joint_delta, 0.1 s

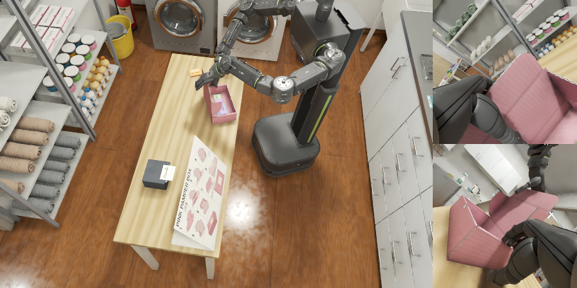R joints 52 49 -85 91 8 13 53, 540 -92 55, 34 52 -79, 42 66 62, 51, tips 13 8 105, 18 71 105, 3 73 106, -10 71 102, -23 73 92. L joints 92 26 -97 88 58 -59 60, 623 38 199, 6 -1 -100, -97 23 -6, 81, tips 13 11 103, 18 -89 104, 3 -90 105, -11 -90 102, -23 -88 86. Torso joints 782. Base. Camera 879 1112 1448, -14 -50 -86, -96 27 1

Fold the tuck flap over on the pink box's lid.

R515491473488497492513485t500500500i499492500m500483499r500500500l500500500 L478521489560429500563500t500500500i500500500m500499500r500500500l500500500 T499 B500500500
